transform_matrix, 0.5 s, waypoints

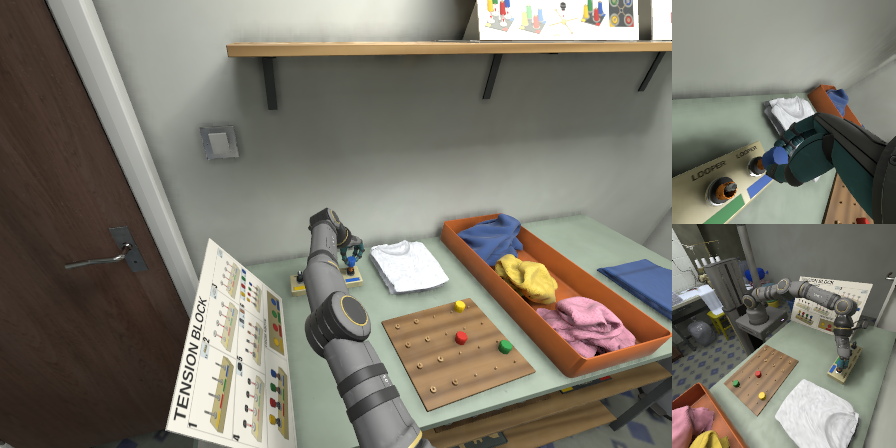R 666 -93 893, 0 0 -100, 36 -93 0, 21, tips 12 22 104, 20 55 105, 5 56 106. Base. Camera 26 135 1482, 80 -22 -56, -27 -96 0
matrix: 0.933 0.359 0.004 0.666 0.359 -0.933 0.001 -0.093 0.004 0.001 -1.000 0.893; gripper: 0.021; thumb: 0.012 0.022 0.104; index: 0.020 0.055 0.105; middle: 0.005 0.056 0.106
base: 0.000 0.000 0.000

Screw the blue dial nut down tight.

matrix: 0.681 0.733 0.002 0.667 0.733 -0.681 0.002 -0.093 0.003 0.001 -1.000 0.893; gripper: 0.024; thumb: 0.012 0.021 0.104; index: 0.020 0.057 0.105; middle: 0.005 0.058 0.106
